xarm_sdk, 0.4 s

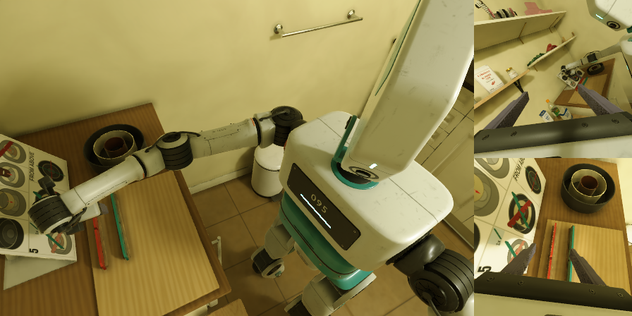R 629 -391 103, -6 -48 -88, -99 11 0, 88. L 286 341 444, 62 -78 -7, -73 -54 -42, 128. Base. Camera 474 151 845, -36 -52 -77, -85 53 3
right.set_servo_cartesian([629.3, -390.7, 103.3, 179.9, -28.7, -96.5])
right.set_gripper_position(586)
left.set_servo_cartesian([286.4, 340.5, 444.3, -99.4, -64.7, -132.8])
left.set_gripper_position(850)
base.move(0.0, 0.0, 0.0)

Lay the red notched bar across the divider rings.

right.set_servo_cartesian([628.7, -391.6, 65.6, 179.9, -28.6, -96.5])
right.set_gripper_position(320)
base.move(-0.3, 0.0, 0.0)
